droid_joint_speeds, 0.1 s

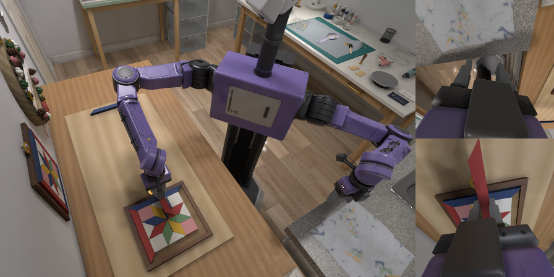R joints 101 52 72 104 66 95 -29, 499 -222 77, 0 0 -100, -78 62 1, 22. L joints 139 104 60 133 -29 -144 121, 330 390 187, 0 0 -100, 53 -85 0, 55. Torso joints 753. Base. Camera 863 53 934, -61 -18 -77, -36 93 7

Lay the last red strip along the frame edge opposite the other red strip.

[-0.12, -0.62, 0.10, -0.18, 0.02, -0.05, 0.48, 1.00, 0.00, 0.00, 0.00, 0.00, 0.00, 0.00, 0.00, 0.41, 0.000, 0.000, 0.000, 0.00]
